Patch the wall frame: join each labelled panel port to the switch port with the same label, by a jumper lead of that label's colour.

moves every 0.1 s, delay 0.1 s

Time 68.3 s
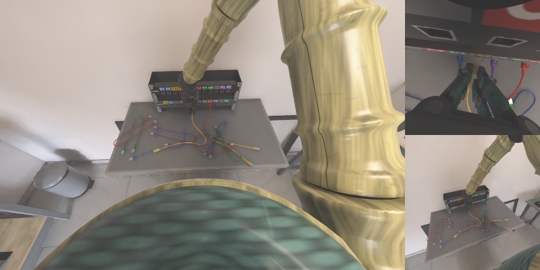C554 R483648403503597525599500488011e533494340 E497554

hold
hold
hold
hold
hold
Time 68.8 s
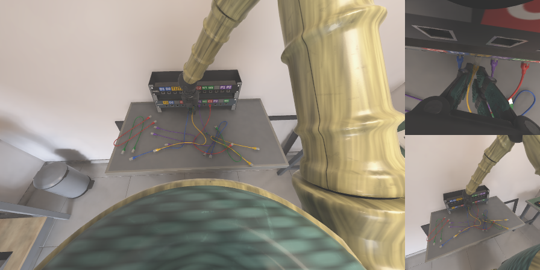C554 R483648403503597525599500488011e533494340 E497554

hold
R499500500
R498500500
R498501500
R498502500
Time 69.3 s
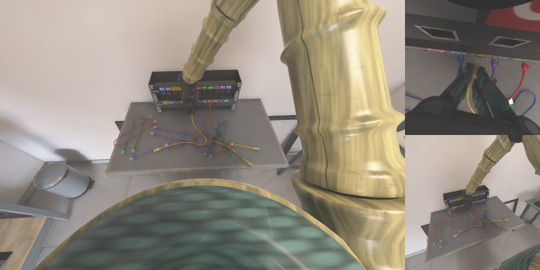C554 R483649403503597525599500488011e533494341 E497554

hold
R499501500499499500500
R500499501496496501500
R502498502493493501500
R504496504491490501500
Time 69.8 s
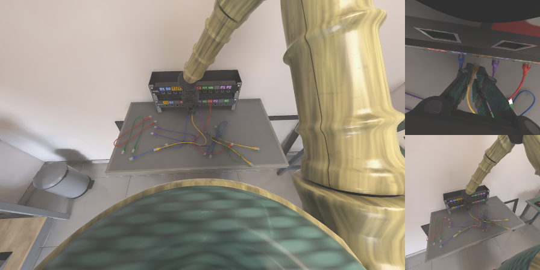C554 R483648403502598520600500492011e540497344 E497554

R505496504492489501500
R503497502495493501500
hold
hold
hold
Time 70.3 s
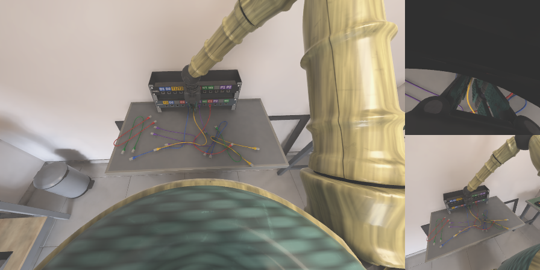C554 R485647404499599512600500503011e552502348 E497554

R500498502503498500500
R501498504505497500500
R500498506507498500500
R500498507507499500500
R500498508506500500500
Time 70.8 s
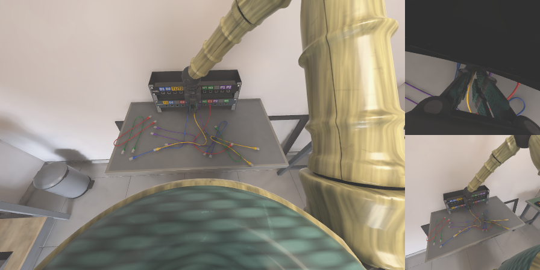C554 R485648405499598517600500506011e549500347 E497554

R499498510505500500500
R499499510e495498499
R500499510
R500499508
R500499506
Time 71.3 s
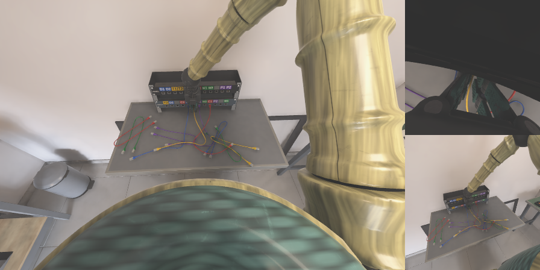C554 R485648407499598521600500506011e546499346 E497554

R500499502
R500499498
hold
hold
R500499498500500500510
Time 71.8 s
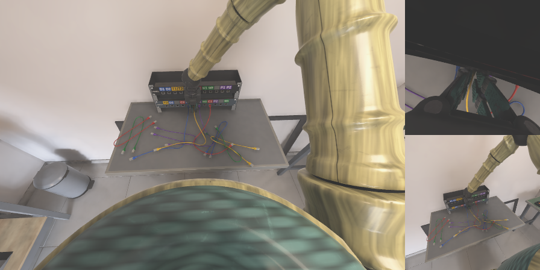C554 R485648406499598522600500506011e545498345 E497554

R500499498500500500508
hold
R500499499
R500498498
R500489494
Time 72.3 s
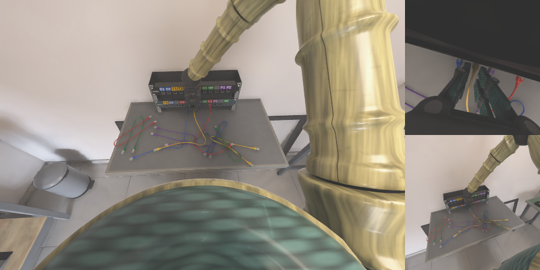C554 R485647406499598522600500506020e545498345 E497554

R501480487500499500507
R506479477498493500500
R513486470496486500500e539492494
R521494480493477499500e560510506
R526499494491469497500e571528515
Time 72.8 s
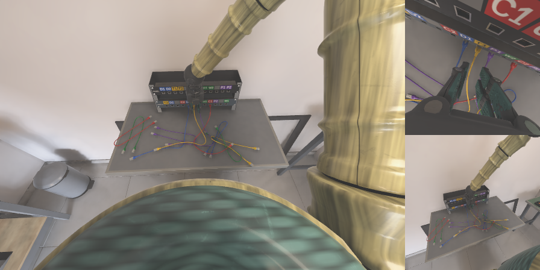C554 R490639395496599517597500526027e560492342 E497554

R529502501490464496500e568537517
R530503501490462494500e556536513
R530502500491461492500e540530509
R530501501492460491500e527522506
R530501501493460490500e517514504
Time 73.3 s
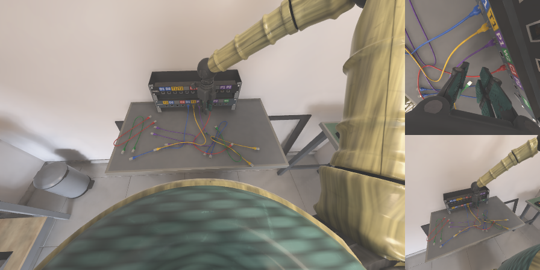C554 R504640395501600499563500578027e584506347 E497554

R531502501495460489500e510508502
R531502501497460489500e505502499
R531501501499461488500e502497497
R530503502501461488500e501494496
R529506502502461488500e500493496
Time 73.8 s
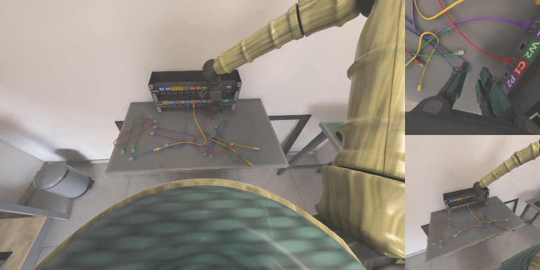C554 R521641397522598502494500600026e591510348 E497554

R524515502503465489500e498497499
R517526501503470491500
R509529501503479494500
R504525501502487497500
R501518500502493498500e495508506
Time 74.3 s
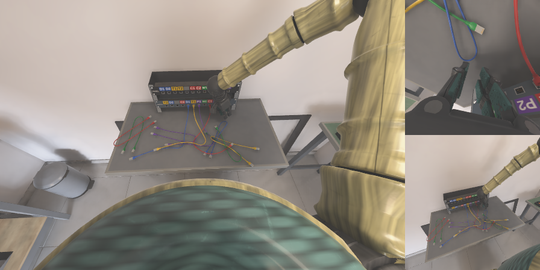C554 R531651398531593521444500583027e589510348 E497554

R501513499501496499500
R499509499501497500500
R499506500
R499503500500499499500
R500502500
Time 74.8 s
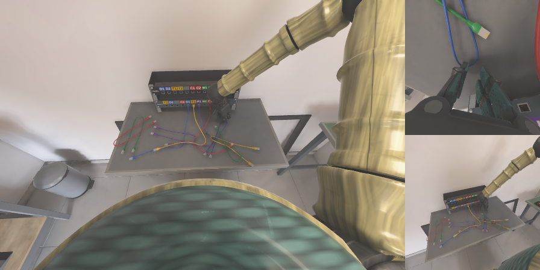C554 R531657398531592524438500579027e587514351 E497554

hold
hold
hold
R500500500500500500489
R500501499
R501502498
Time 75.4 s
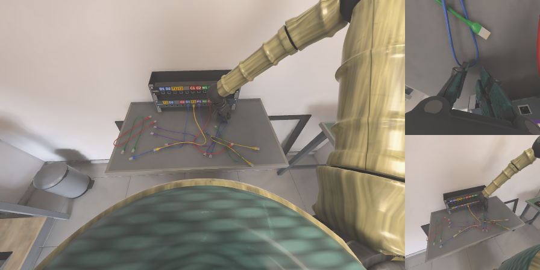C554 R531658398531592524438500579018e587514351 E497554

R501504498
R500505499
R500505500
R500505500
R500504500
